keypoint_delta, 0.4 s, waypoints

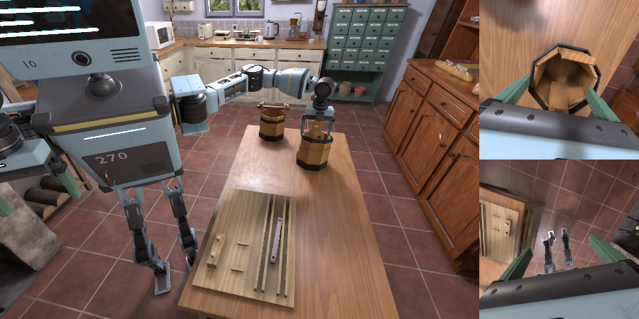R -398 325 301, 0 100 0, -94 0 -34, 110. L 339 535 904, 0 100 0, 98 0 -17, 108. Base. Camera 1510, -1 61 80, 100 2 0

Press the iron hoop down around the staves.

R500500500 L499510499 B500500500
